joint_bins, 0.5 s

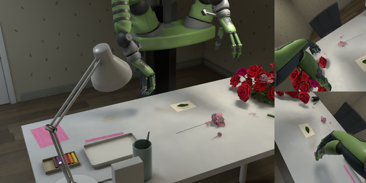R joints 22 34 -10 105 45 23 -105, 582 -449 89, -9 -5 -99, 85 52 -11, 2, tips 15 33 146, 23 50 143, 6 50 143. L joints -50 49 -27 93 -41 24 64, 668 -74 240, 0 0 -100, -100 0 0, 118, tips 15 27 141, 23 -110 144, 6 -110 144. Torso joints 475. Camera 1891 -1035 776, -83 35 -43, 40 91 -4

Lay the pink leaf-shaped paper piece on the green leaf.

93 143 137 136 172 62 171 0 128 128 128 128 128 128 128 128 128 128 128 128 128 128 128 128 255 128 128 128 128 128 128 128 128 128 128
